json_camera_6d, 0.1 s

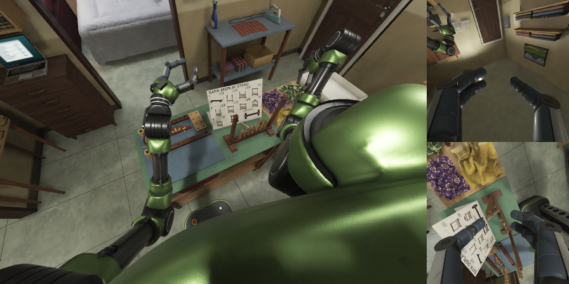R 457 -298 740, 0 52 85, 7 85 -52, 44, tips 0 -31 145, 12 30 147, -12 30 147. L -88 -262 498, 64 -75 15, -76 -64 5, 39, tips 0 29 145, 12 -28 146, -12 -27 146. Base. Head -26 61. Camera 942, 0 -48 -88
{"right": {"position": [0.457, -0.298, 0.740], "rotation": [0.997, -0.062, 0.041, 0.074, 0.849, -0.523], "gripper": 0.044, "thumb": [0.000, -0.031, 0.145], "index": [0.012, 0.030, 0.147], "middle": [-0.012, 0.030, 0.147]}, "left": {"position": [-0.088, -0.262, 0.498], "rotation": [-0.061, 0.145, 0.988, -0.764, -0.643, 0.047], "gripper": 0.039, "thumb": [0.000, 0.029, 0.145], "index": [0.012, -0.028, 0.146], "middle": [-0.012, -0.027, 0.146]}, "base": [0.000, 0.000, 0.000], "head": [-0.449, 1.067]}

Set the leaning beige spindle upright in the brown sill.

{"right": {"position": [0.458, -0.298, 0.741], "rotation": [0.997, -0.061, 0.042, 0.074, 0.849, -0.523], "gripper": 0.044, "thumb": [0.000, -0.031, 0.145], "index": [0.012, 0.030, 0.147], "middle": [-0.012, 0.030, 0.147]}, "left": {"position": [-0.086, -0.262, 0.498], "rotation": [-0.061, 0.145, 0.988, -0.765, -0.643, 0.047], "gripper": 0.040, "thumb": [0.000, 0.029, 0.145], "index": [0.012, -0.028, 0.146], "middle": [-0.012, -0.027, 0.146]}, "base": [-0.012, -0.049, 0.000], "head": [-0.447, 1.067]}
